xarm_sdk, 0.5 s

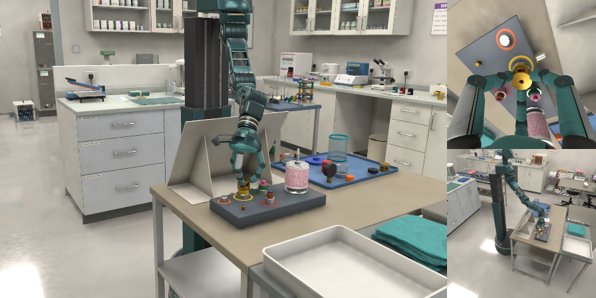R 574 -371 101, 0 0 -100, -45 89 0, 32, tips 0 -25 152, 21 12 152, -21 12 152. Base. Camera 1429 -1157 508, -75 61 -26, 63 78 1
arm.set_servo_cartesian([574.2, -370.7, 100.6, 180.0, -0.2, -153.2])
arm.set_gripper_position(186)
arm.move_thumb(0.0, -24.9, 151.5)
arm.move_index(21.3, 12.3, 151.5)
arm.move_middle(-20.6, 11.9, 152.0)
base.move(0.0, 0.0, 0.0)

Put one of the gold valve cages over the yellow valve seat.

arm.set_servo_cartesian([574.1, -371.8, 96.6, 179.9, 0.0, -145.8])
arm.set_gripper_position(102)
arm.move_thumb(0.0, -18.0, 148.8)
arm.move_index(12.6, 4.4, 146.8)
arm.move_middle(-12.6, 4.9, 148.0)
